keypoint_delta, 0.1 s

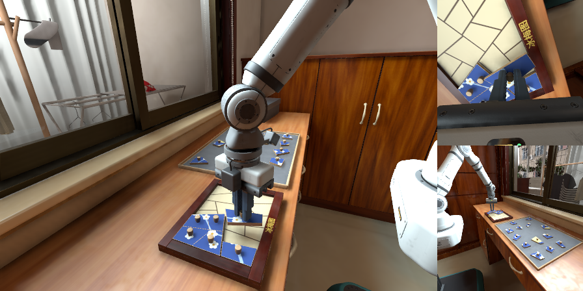R 42 296 357, 1 100 0, 70 -1 -71, 11. Camera 369, -1 37 93, 100 3 0

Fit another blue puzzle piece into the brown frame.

R491509481510500494489501505
